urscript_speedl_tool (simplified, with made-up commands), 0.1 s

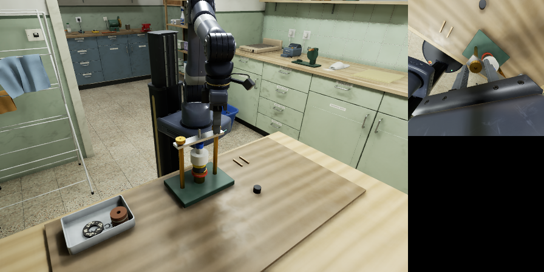R 40 331 664, 0 100 0, -1 0 -100, 38. Base. Camera 1360, 0 48 88, 100 -1 0

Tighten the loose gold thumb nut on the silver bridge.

speedl(in_tool([-0.001, 0.004, 0.001, -0.01, 0.00, -2.04]), a=5)
rq_move(167)
set_base([0.000, 0.000, 0.00])
